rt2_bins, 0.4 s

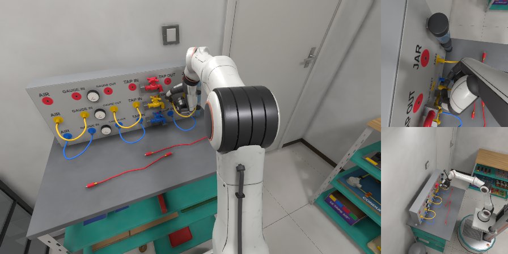R 743 -86 138, 54 65 -54, -7 -61 -79, 0, tips 24 51 154, 26 79 157, 9 64 89, -14 61 79, -31 59 72. Base. Head -23 38. Camera 20 122 586, 72 -31 -62, -40 -92 0

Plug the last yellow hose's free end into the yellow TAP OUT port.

0 136 128 128 129 133 126 255 128 133 124 129 124 124 128 128 127 128 128 128 127 128 129 128 128 128 128 128
